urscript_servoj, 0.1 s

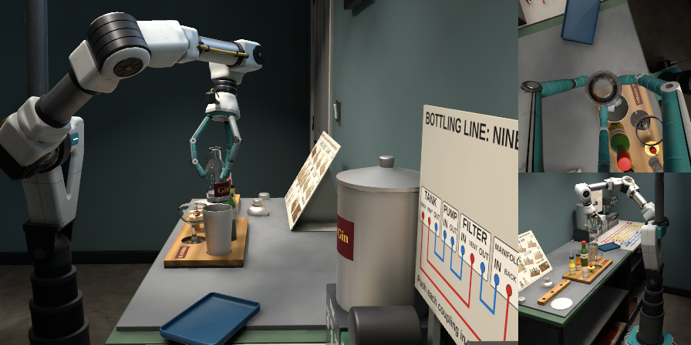R joints 135 25 -117 89 -62 104 100, 491 -137 250, -9 -35 -93, -69 70 -19, 51, tips 0 -34 198, 28 14 199, -28 14 198. Torso joints 289. Base. Camera 615 -1276 481, -2 98 -19, 100 2 -2
servoj([2.3524, 0.4413, -2.0406, 1.5489, -1.0902, 1.8205, 1.7426])
rq_move(180)
set_thumb([0.000, -0.034, 0.198])
set_index([0.028, 0.014, 0.199])
set_middle([-0.028, 0.014, 0.198])
set_torso([0.289])
set_base([0.000, 0.000, 0.0000])

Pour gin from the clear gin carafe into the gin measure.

servoj([2.3329, 0.4521, -2.1031, 1.4209, -1.1482, 1.8495, 1.6207])
rq_move(202)
set_thumb([0.001, -0.004, 0.190])
set_index([-0.006, -0.012, 0.184])
set_middle([-0.003, -0.004, 0.188])
set_torso([0.291])
set_base([0.000, 0.000, -0.0001])
